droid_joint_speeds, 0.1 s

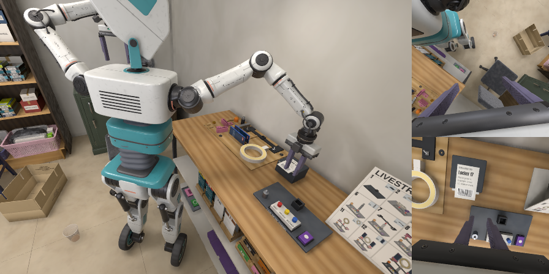R joints -42 132 -84 84 -132 -56 110, 78 -720 148, 0 1 -100, -72 -69 0, 37. L joints -11 134 45 100 -40 104 -141, 338 282 472, 0 0 -100, 0 100 0, 128. Torso joints 398. Base. Camera -622 -450 720, 81 16 -56, 24 -97 6

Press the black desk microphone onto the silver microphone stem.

[0.00, 0.00, 0.00, 0.00, 0.00, 0.00, 0.00, 0.71, 0.00, 0.00, 0.00, 0.00, 0.00, 0.00, 0.00, 0.00, 0.000, 0.000, 0.000, 0.50]
